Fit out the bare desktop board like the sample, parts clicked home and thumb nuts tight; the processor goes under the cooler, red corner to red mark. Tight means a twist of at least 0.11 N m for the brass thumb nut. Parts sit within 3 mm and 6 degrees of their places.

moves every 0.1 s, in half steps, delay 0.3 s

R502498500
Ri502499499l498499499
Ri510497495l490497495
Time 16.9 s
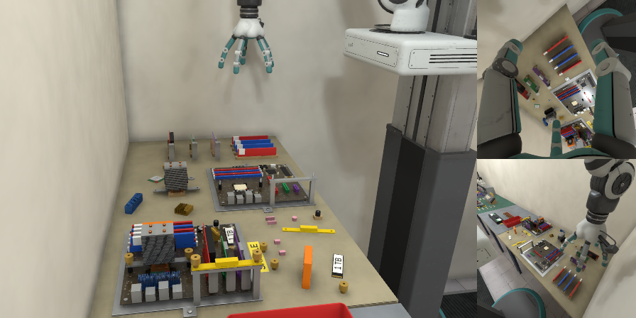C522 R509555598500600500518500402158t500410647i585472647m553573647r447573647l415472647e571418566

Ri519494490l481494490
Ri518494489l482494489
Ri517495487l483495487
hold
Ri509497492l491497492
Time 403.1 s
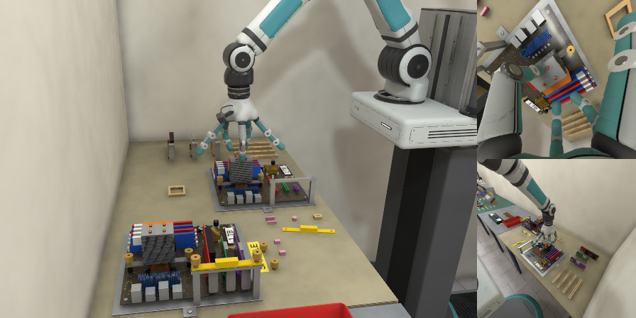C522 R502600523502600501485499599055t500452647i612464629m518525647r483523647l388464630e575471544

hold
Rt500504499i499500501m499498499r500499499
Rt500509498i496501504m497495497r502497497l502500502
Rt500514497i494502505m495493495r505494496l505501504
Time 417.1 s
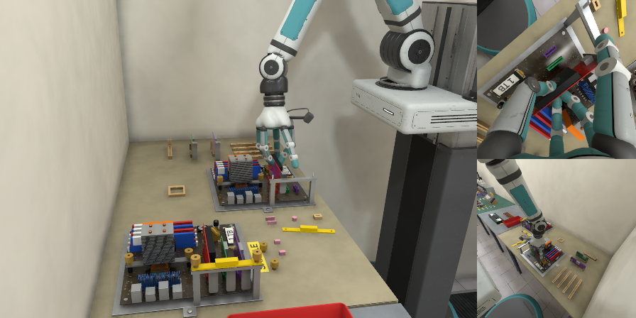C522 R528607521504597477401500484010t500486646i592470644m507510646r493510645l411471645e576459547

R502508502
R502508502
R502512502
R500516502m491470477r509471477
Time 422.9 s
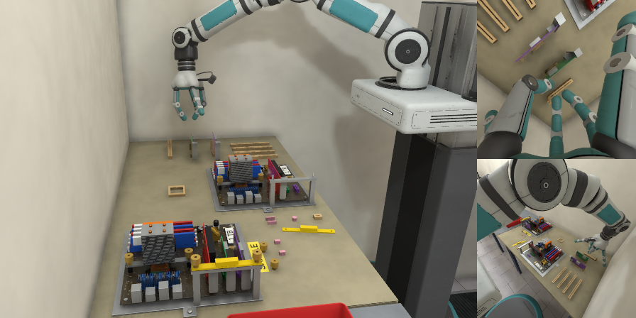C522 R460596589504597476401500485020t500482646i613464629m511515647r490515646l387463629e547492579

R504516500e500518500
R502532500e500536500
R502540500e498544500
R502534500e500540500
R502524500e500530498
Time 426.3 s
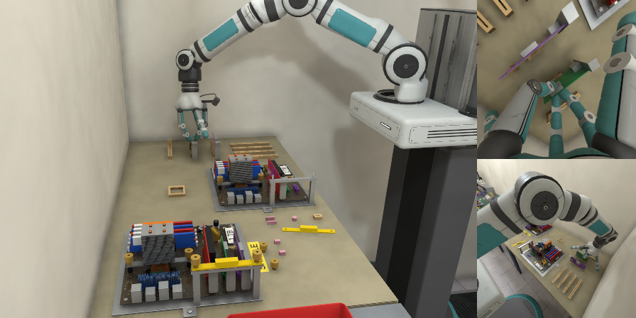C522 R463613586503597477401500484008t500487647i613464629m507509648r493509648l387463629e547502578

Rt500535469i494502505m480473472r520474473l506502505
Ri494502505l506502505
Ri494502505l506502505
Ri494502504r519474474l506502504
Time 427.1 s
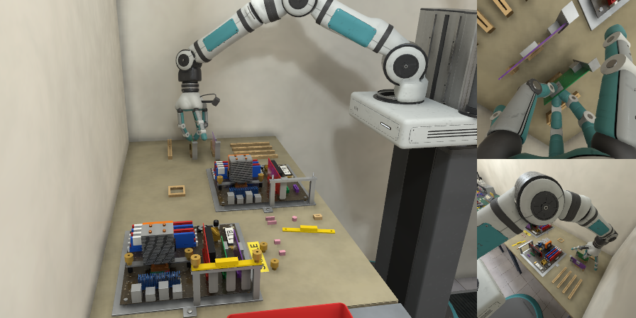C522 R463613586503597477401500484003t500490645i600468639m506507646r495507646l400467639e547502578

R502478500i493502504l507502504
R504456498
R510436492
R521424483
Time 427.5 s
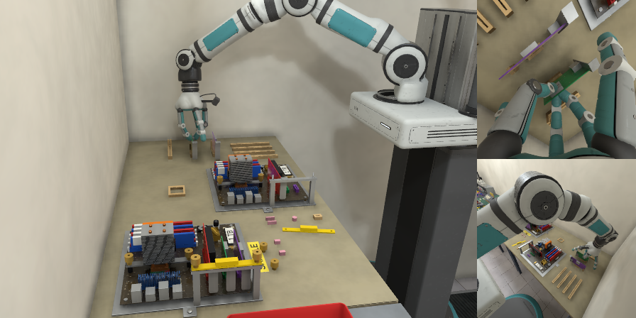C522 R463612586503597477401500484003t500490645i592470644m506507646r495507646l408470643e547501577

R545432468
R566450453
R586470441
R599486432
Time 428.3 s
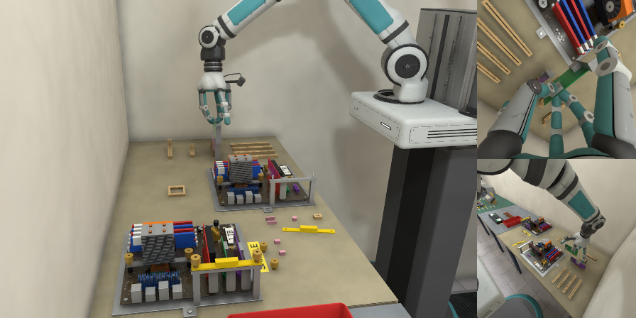C522 R488593567503597477401499484003t500490645i590471645m506507646r495507646l410470645e569474567

R593498416
R589500413
R582498405498500498500
R574498401
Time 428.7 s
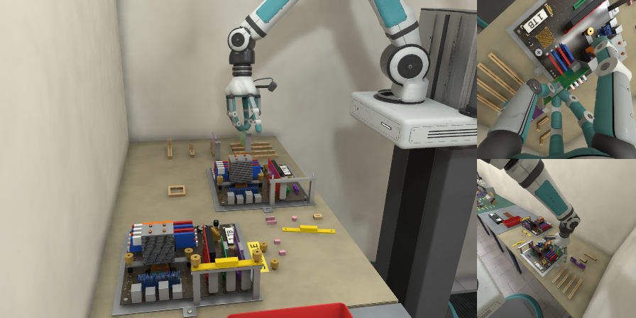C522 R510594549503597477401499484003t500490645i590471645m506507646r495507646l412471645e584465560

R568504401
R563512408
R551528428
R536544451
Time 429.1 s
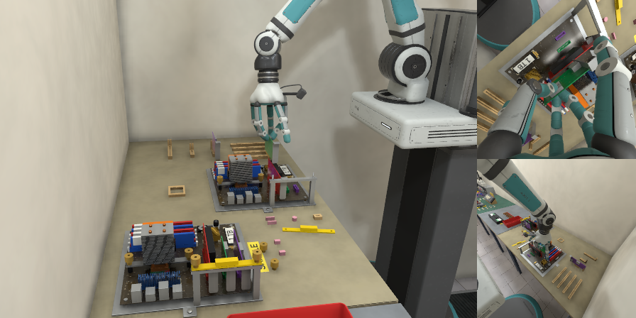C522 R527594527503597477401500484003t500490645i590471645m506507646r495507646l411471645e595460553

R519552475
R508548492
R502528500
hold
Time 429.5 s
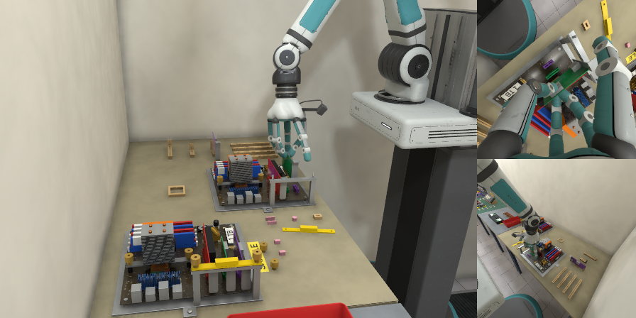C522 R535603515504597477401500484003t500490645i590471645m506507646r495507646l411471645e592462548

hold
hold
R502498502
hold
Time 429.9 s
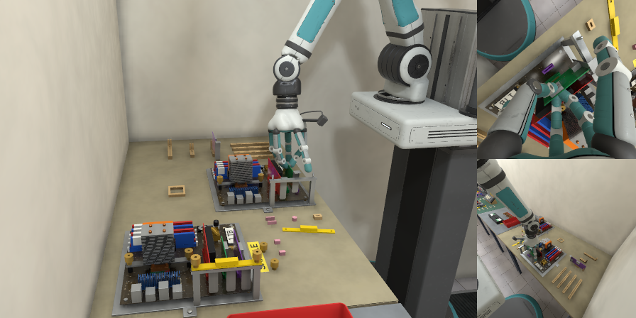C522 R536607515504597477401500484003t500490645i590471645m506507646r495507646l411471645e589463547

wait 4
R500498504t501533471m483472474
hold
hold
hold
R506500502498500508500
R510504500495502514500
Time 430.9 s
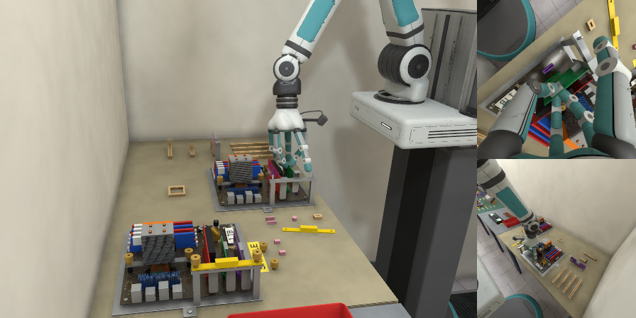C522 R535607515504597477401500484003t500490645i590471645m506507646r495507646l411471645e589463547

R512504498495504516500
R512504500497504516500
R508506502496502512500
R504508504498500504500
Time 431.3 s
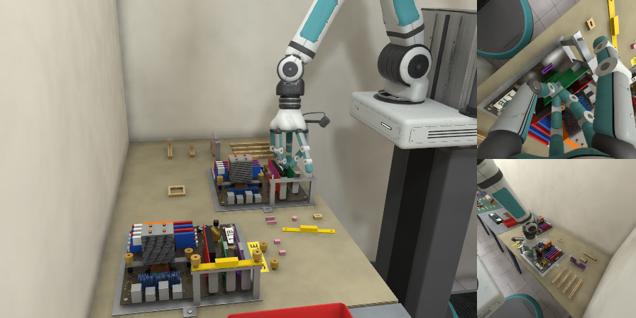C522 R536608515497597474401493485003t500490645i590471645m506507646r495507646l411471645e592462548

R502510504
R500510502
R500512502
R500516502
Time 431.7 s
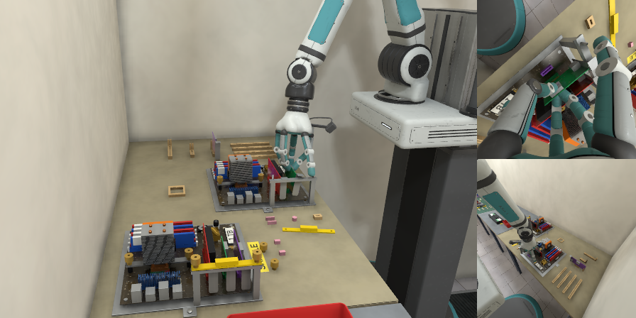C522 R538610515490596473402486486003t500490645i590471645m506507646r495507646l411471645e592462548

R500522500
R500526500t500533471m479474473
R500524500
hold
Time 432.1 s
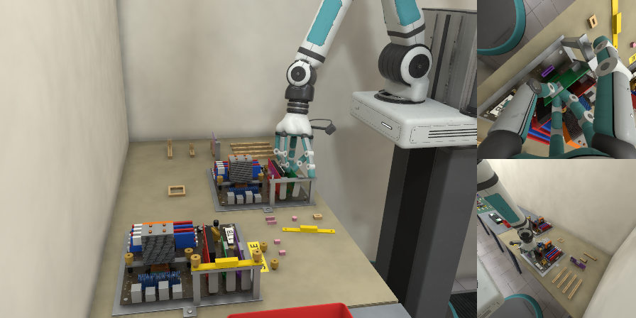C522 R538611515490596473402486487003t500490645i590471645m506507646r495507645l411471645e591462547

hold
R500506500
R502498502t500526480m484479481r514479482
R502496502t500510494m494492494r506492494
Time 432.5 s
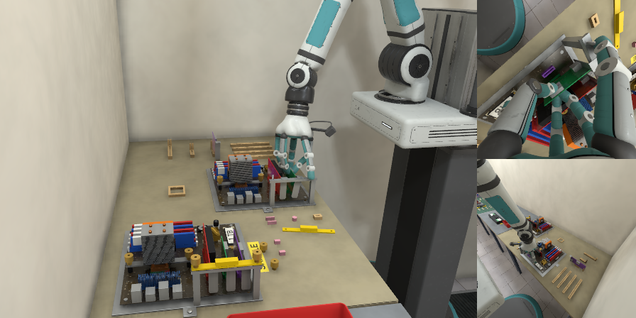C522 R538612515490596473402485487003t500490645i590471645m506507646r495507645l411471645e590463547

R502496502t500500499m500499500r501500500
R502492502t500500499m500500499r500500499
R502488502t500501499m500499499
R494490500
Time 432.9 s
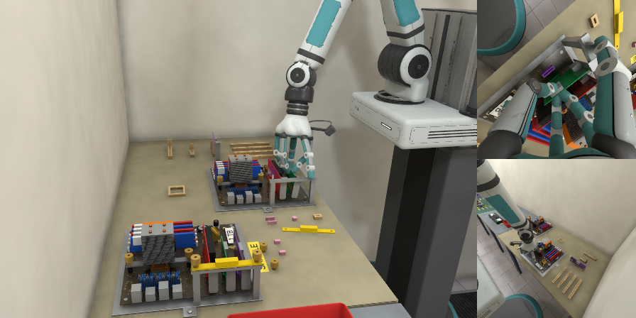C522 R537611515490596473402486487005t500489645i590471645m506508646r494508646l411471645e591462548

R488494498i502499499m499499499l498499499
R490498500m499498499
hold
R502494502t500503499m498498499
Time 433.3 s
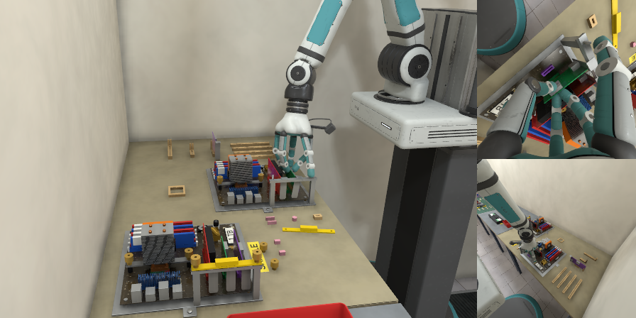C522 R536610515490596473402486486008t500487645i590471645m507509647r493510646l411471645e591462548

R504490502m498498498
Rt500503498r502498499
R502494502t500503498m499499499
Rr502499499
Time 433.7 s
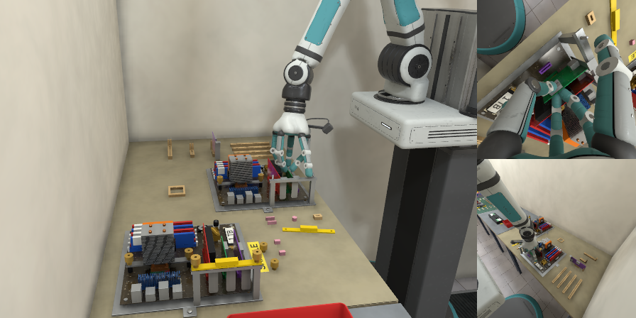C522 R536609515490596473402486486008t500487646i591470644m507509647r493509646l410471644e592462548

hold
R500496504t500498501i510497494m500502500r500501500l490497495
R498482506t500497502i513496492r499502500l484495491
R493466514t500495503i515495489m501504501r498503501l485495490
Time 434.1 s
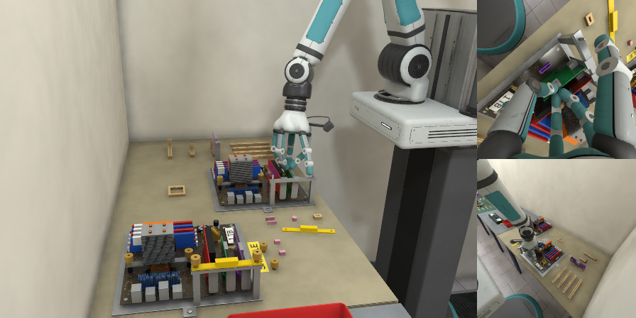C522 R536608515490596473402486486005t500490644i591470644m507508646r494509646l410471644e593462548

R477464535502500498500t500494502i512496491m503506501r497505501l490497492
R458472558504500498500t500495501i509497493l493498494
R439480578506500498500m502503500r498503500l491497492
R429486593508500496500i502500498l493498494
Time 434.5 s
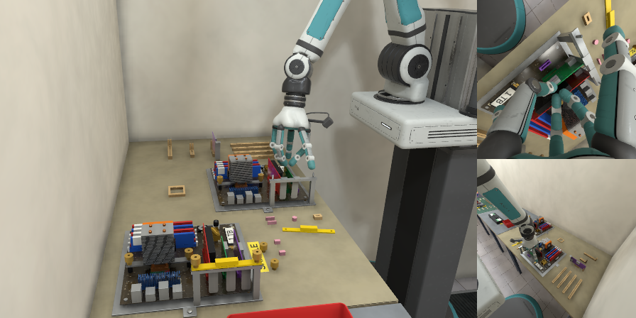C522 R534604517490596473402486486011t500486646i605466635m508511646r492511646l394466636e596460551

R426494599508500496500i501500499l497499497
R426498599508500496500
R426498599510500496500i503499497
R426498597510500496500
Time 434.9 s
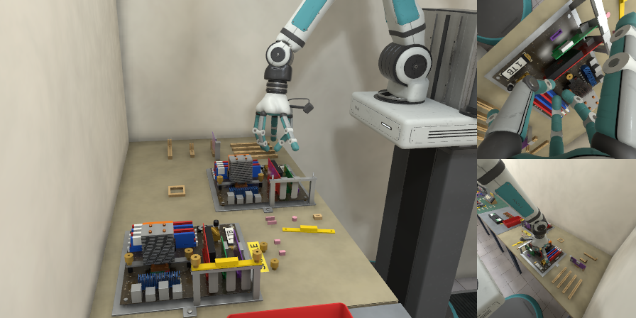C522 R521600535493597477402490486019t500482647i611464631m511514646r490514646l387464630e590462555

R426500597510500496500
R426502597510500496500
R428502597510500496500
R430504595508498498500
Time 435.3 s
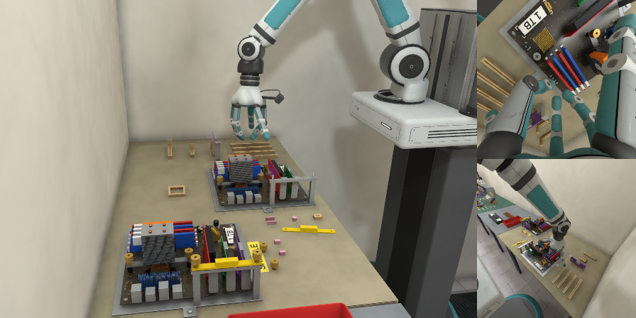C522 R504600556497599483401495485020t500482647i611464631m511514646r490515646l387464629e577468562

R437508584508500498500
R449512568
R468522541504500500500
R487528521
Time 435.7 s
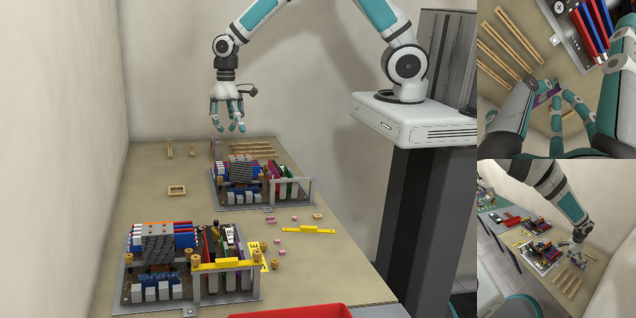C522 R488601578501599489401499484020t500482647i612464630m511514646r490515646l387464629e565477569

R496518506
hold
hold
hold
